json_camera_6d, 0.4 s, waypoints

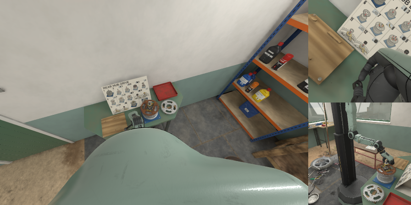R -187 175 1004, 1 54 84, -45 -75 48, 7, tips 22 37 129, 25 72 131, 8 54 77, -14 51 68. Base. Head -14 58. Camera 993, 0 -53 -84
{"arm": {"position": [-0.187, 0.175, 1.004], "rotation": [-0.894, 0.383, -0.233, -0.448, -0.753, 0.482], "gripper": 0.007, "thumb": [0.022, 0.037, 0.129], "index": [0.025, 0.072, 0.131], "middle": [0.008, 0.054, 0.077], "ring": [-0.014, 0.051, 0.068]}, "base": [0.000, 0.000, 0.000], "head": [-0.243, 1.006]}

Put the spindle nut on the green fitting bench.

{"arm": {"position": [-0.189, 0.197, 1.035], "rotation": [-0.915, 0.342, -0.217, -0.404, -0.770, 0.493], "gripper": 0.000, "thumb": [0.023, 0.046, 0.125], "index": [0.026, 0.063, 0.127], "middle": [0.008, 0.054, 0.077], "ring": [-0.013, 0.051, 0.068]}, "base": [0.000, 0.000, 0.000], "head": [-0.243, 1.006]}
